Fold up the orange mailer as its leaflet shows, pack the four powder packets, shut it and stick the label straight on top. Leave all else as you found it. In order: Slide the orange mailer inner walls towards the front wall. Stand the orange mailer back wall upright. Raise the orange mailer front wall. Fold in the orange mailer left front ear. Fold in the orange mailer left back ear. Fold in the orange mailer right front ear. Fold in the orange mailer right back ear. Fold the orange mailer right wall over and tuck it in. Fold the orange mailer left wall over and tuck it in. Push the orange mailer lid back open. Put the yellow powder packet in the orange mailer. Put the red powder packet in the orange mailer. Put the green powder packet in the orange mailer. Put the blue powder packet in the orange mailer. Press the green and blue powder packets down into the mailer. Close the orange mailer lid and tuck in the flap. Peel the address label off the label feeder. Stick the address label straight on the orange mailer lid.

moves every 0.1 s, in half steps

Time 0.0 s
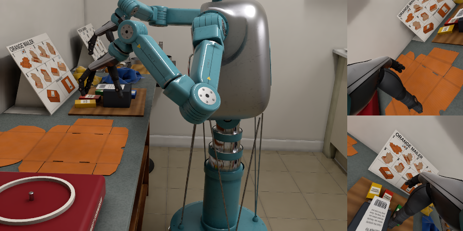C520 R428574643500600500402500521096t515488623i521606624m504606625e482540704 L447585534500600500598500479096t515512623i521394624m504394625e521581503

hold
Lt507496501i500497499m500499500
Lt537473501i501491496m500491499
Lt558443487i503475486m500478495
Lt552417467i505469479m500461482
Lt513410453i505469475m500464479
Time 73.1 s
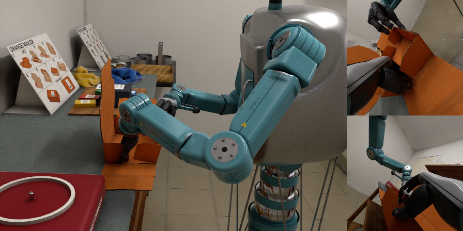C520 R492610529476564427480423439061t516508624i521584625m504585625e570611607 L466625503464593500502500400000t514463624i520450623m504449625e534590433

R481496487t499502501 L506522494496500532500
R487498491 L504522494496500530500
Rt498503500 L504522494496500530500
R498502498500498500500 L504522496496500530500
L504522496496500530500
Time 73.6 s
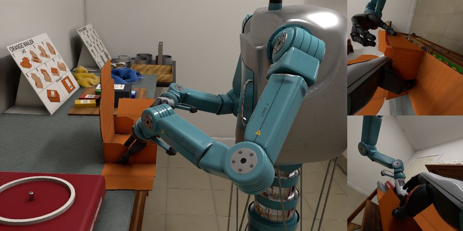C520 R490610527476564427480424439061t516508625i521584625m504585625e567611606 L467625503439579499502500400000t514463625i520450623m504449625e544593429

Rt498503500 L504522496496500530500
L504522494496500528500
Rt497503499 L502520496497500518500
hold
hold
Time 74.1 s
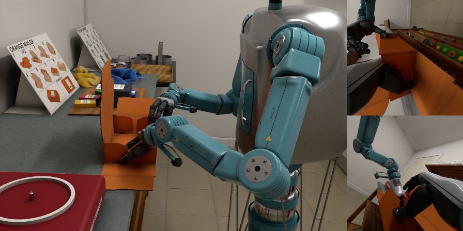C520 R490610527476564427480424439060t515510624i521584625m504585625e567611606 L467625503425566498502500400000t515463625i520450623m504449625e551596429

hold
R510500523t499505500i500497500m500497500
R522502548t500509500i500491500m500492500
R527504566498498500500t501510500i500489500m500488500
R526506574i500495500m500498500
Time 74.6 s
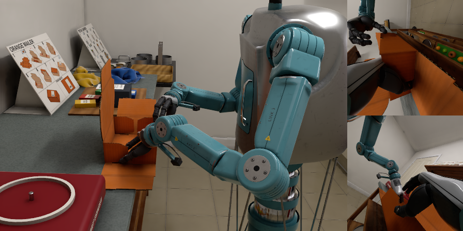C520 R494610536477564427480423439045t515517624i521577625m504578625e572610612 L467625503425567498502500400000t515463625i520450623m504449625e551596429

R517508587496498500500t500499500m500499500
R508512598494498502500t500502500i500498500m500497500
R504514604492498503500t501509499i500492499m500494499
R502512604492500503500t500501500i500498500m500498500
R502512604494500500500t500502500i500498500m500499500
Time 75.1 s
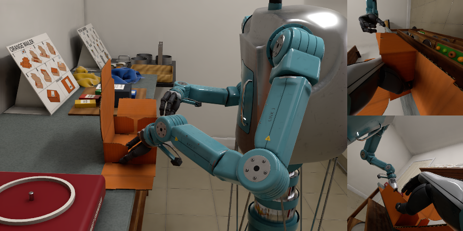C520 R497612562476559423483420443032t516524624i521570625m504573625e579606623 L467625503425567498502500400000t515463625i520450623m504449625e551596429

R502514604494500500500t500497501i500502501
R502514606492500503500m500499500
R500514602492500503500i500501500
R483512590494498500500
R464510573496496500500
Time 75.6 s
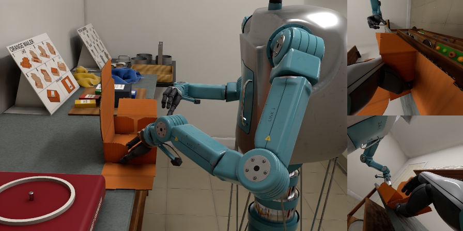C520 R497615588475554419484416449036t515521625i521572625m504573625e578603630 L467625503425567498502500400000t515463625i520450623m504449625e551596429

R437506539498494500500 L500520496
R418502506500492500500
R409500491502492500500
R415500491502494498500
R447500494
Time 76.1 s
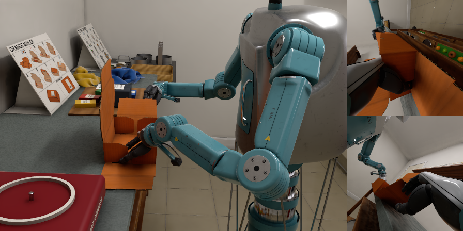C520 R478615592480553417488415449036t515521625i521572625m504573625e553600629 L467625503425567498502500400000t515463625i520450623m504449625e551596429

R480500498
R498502498500500500500
hold
hold
hold
hold
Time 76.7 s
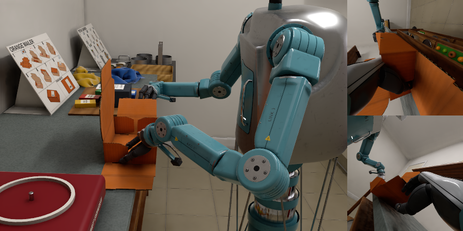C520 R475615592481553417488415449036t515521625i521572625m504573625e550599628 L467625503425567498502500400000t515463625i520450623m504449625e551596429

R500488472502500500500
R500474446504498500500
R499468432504498500500e513508493
R499468434504498500500e508506493
R497474440
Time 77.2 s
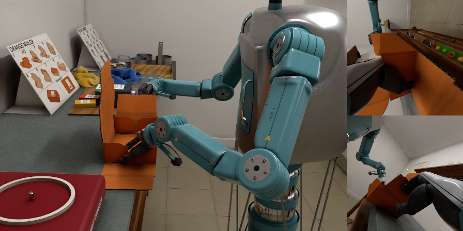C520 R476609579482555419488417446036t515521625i521572625m504573625e553601627 L467625503425567498502500400000t515463625i520450623m504449625e551596429

R496480444500496500500
R492486448500494500500
R490490453500494500500
R493500458500496500500
R493506464500496500500
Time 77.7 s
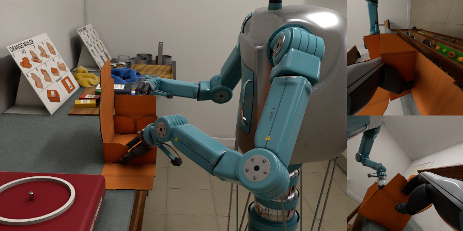C520 R474606566485556418491417445036t515521625i521572625m504573625e550603622 L467625503426567498502500400000t515463625i520450623m504449625e551596429

R494510470500494498500
R496512474500494500500
R496516478500494500500 L500520496498500504500
R496520480502496500500
R497522482504496500500i500501501
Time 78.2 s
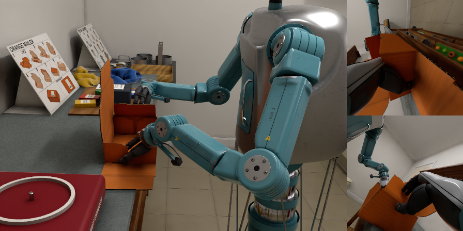C520 R474609560490555417493417445037t515521625i521573625m504573625e547603618 L467625503426567498503499400000t515463625i520450623m504449625e551596429

R497522486506498500500
R497522488510498497500
R497522490514500497500i499498500
R497520490522498498500
R497516488530498498500i499497499m500498500
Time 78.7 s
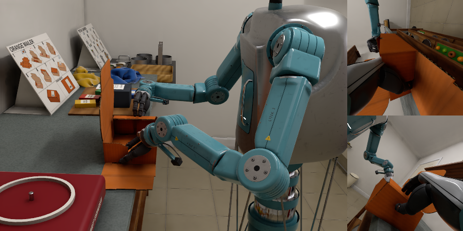C520 R474613558492564423494423437038t515521625i521574626m504574625e545602618 L467625503426567498503499400000t515463625i520450623m504449625e551596429

R497512486536496495500i500497499
R499510486538494495500m500498500
R499510486540494497500t500501500
R501508488540494497500
R501508488538494499500m500498501
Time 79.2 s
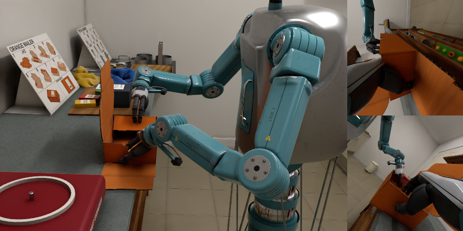C520 R474616556497586449496448414037t515520625i521572625m504573625e539597623 L467625503426567498503499400000t515463625i520450623m504449625e551596429

R501508490538494499500
R501510490540494497500t500502499
R501510490540494497500i501500500m500498500
R501510490540494499500m500498499
R501508490536496499500t501503500
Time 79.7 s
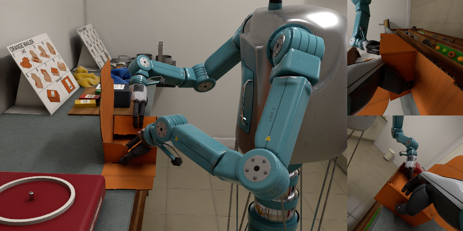C520 R474618555499598481501481402037t514520624i521572625m504572626e530591622 L467625503426567498503500400000t515463625i520450623m504449625e551596429

R500506494524498498500
hold
Ri499501500
hold
R500504500502500500500t501502500i500498500
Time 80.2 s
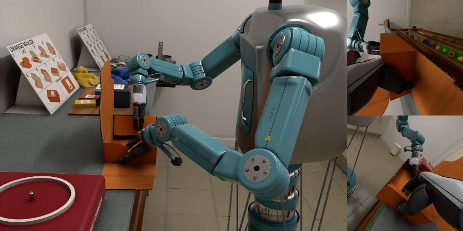C520 R474618554500600492501492400036t514520624i521572625m504572625e527589621 L467625503426567498503500400000t515463625i520450623m504449625e551596429

R500510502512498499500t501501500i500496500m500500501
R500514504522496500500
R498510504518498501500t501506499m500498499
R498504502508500499500t501507499i500497499
Rt500507499i500497499m500497499
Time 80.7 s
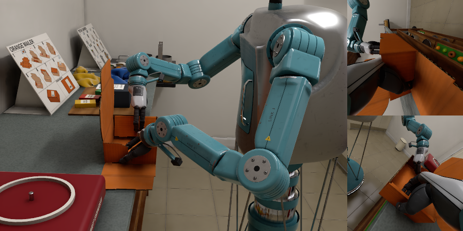C520 R475620555500600503503503400030t516525624i521569625m504571625e525588620 L467625503425567498503500400000t515463625i520450623m504449625e551596429

hold
R498502500t500505499i500496499
Rt500506499i500495500m500497500
R498502502504500500500t500507498i500495499m500497499
R498502506508500499500t500508498i500494499m500496499
